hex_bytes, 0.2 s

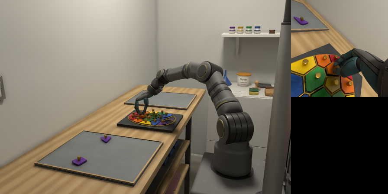R -31 462 1307, -6 98 -18, -98 -3 17, 4, tips 13 30 104, 21 46 105, 6 48 105. Base. Camera 512, -1 28 96, 100 2 0

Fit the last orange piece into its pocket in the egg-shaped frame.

7EC7FB81D7FA7F8803FFF800800800800800800800800800800800800
